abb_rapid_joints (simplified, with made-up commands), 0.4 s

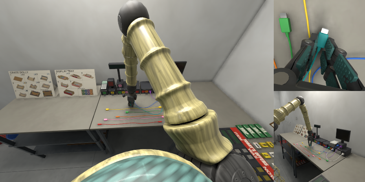R joints 125 0 -6 110 28 -15 -78, 687 -264 43, 4 4 -100, 74 -67 0, 17. Torso joints 728. Base. Head -27 42. Camera 125 -39 763, 66 -34 -67, -46 -89 0
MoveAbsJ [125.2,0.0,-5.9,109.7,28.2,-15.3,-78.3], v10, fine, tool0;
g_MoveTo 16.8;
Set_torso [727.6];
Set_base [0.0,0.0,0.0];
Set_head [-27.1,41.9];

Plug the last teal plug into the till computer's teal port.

MoveAbsJ [127.9,-5.2,-10.2,109.2,38.5,-20.6,-64.0], v150, fine, tool0;
g_MoveTo 0.0;
Set_base [0.2,0.0,0.0];
